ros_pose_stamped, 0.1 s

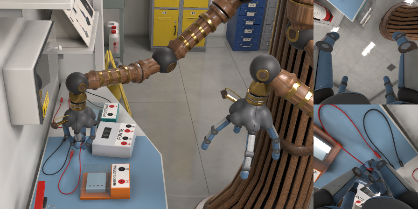R 820 -9 70, 1 -1 -100, -27 -96 1, 0, tips 0 34 121, 9 -1 178, -2 43 179, -11 -1 179. L 372 455 317, 9 -5 -99, -31 -95 2, 195, tips 0 110 179, 110 0 179, 0 -110 179, -110 0 179. Base. Camera 927 1428 1127, -24 -82 -52, -97 26 3
right_pose: {position: {x: 0.8198, y: -0.0089, z: 0.0703}, orientation: {x: 0.991, y: -0.136, z: 0.005, w: 0.005}}
right_gripper: {position: 0.0000}
right_thumb: {thumb_x: 0.0000, thumb_y: 0.0344, thumb_z: 0.1206}
right_index: {index_x: 0.0095, index_y: -0.0006, index_z: 0.1779}
right_middle: {middle_x: -0.0019, middle_y: 0.0434, middle_z: 0.1792}
right_ring: {ring_x: -0.0107, ring_y: -0.0007, ring_z: 0.1786}
left_pose: {position: {x: 0.3722, y: 0.4552, z: 0.3174}, orientation: {x: 0.986, y: -0.157, z: 0.047, w: 0.020}}
left_gripper: {position: 0.1954}
left_thumb: {thumb_x: 0.0000, thumb_y: 0.1098, thumb_z: 0.1788}
left_index: {index_x: 0.1099, index_y: 0.0000, index_z: 0.1788}
left_middle: {middle_x: 0.0000, middle_y: -0.1098, middle_z: 0.1788}
left_ring: {ring_x: -0.1098, ring_y: 0.0000, ring_z: 0.1788}
base: {forward: 0.0000, left: 0.0000, turn_left: 0.000}

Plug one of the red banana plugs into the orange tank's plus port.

right_pose: {position: {x: 0.8096, y: 0.0034, z: 0.1034}, orientation: {x: 0.987, y: -0.145, z: 0.017, w: -0.061}}
right_thumb: {thumb_x: 0.0000, thumb_y: 0.0343, thumb_z: 0.1212}
right_index: {index_x: -0.0035, index_y: 0.0006, index_z: 0.1699}
right_middle: {middle_x: -0.0016, middle_y: 0.0437, middle_z: 0.1792}
right_ring: {ring_x: 0.0020, ring_y: -0.0019, ring_z: 0.1708}
left_pose: {position: {x: 0.3721, y: 0.4551, z: 0.3174}, orientation: {x: 0.986, y: -0.157, z: 0.047, w: 0.020}}
